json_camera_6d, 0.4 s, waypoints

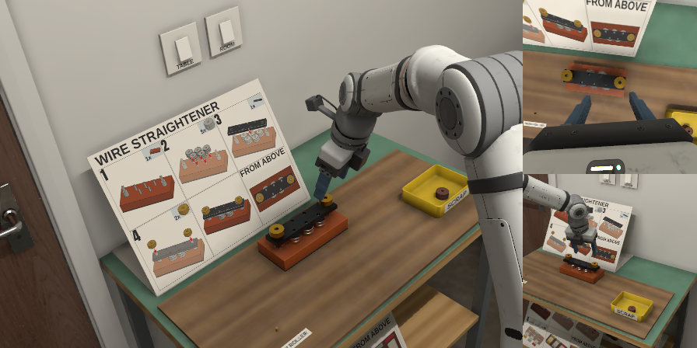R 136 17 1129, -16 67 73, 61 -51 61, 70. Camera 825, -10 -81 -57
{"arm": {"position": [0.136, 0.017, 1.129], "rotation": [-0.780, -0.537, 0.322, 0.605, -0.514, 0.608], "gripper": 0.070}}

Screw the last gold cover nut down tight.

{"arm": {"position": [0.143, 0.019, 1.086], "rotation": [-0.695, -0.714, 0.086, 0.601, -0.511, 0.614], "gripper": 0.070}}
